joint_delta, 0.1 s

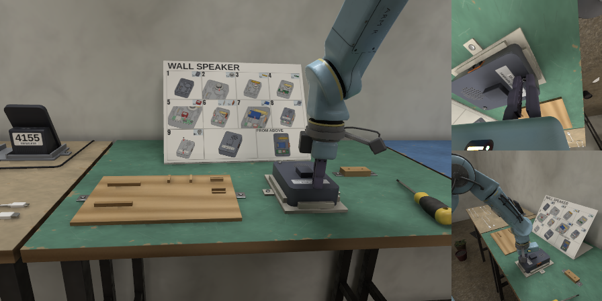R joints 16 31 5 115 -15 40 -79, 506 -96 860, 0 0 -100, -87 49 0, 7. Torso joints 459. Base. Camera 79 264 1091, 89 -34 -31, -35 -94 3

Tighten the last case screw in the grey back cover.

R440501427498564497714493 B500500500
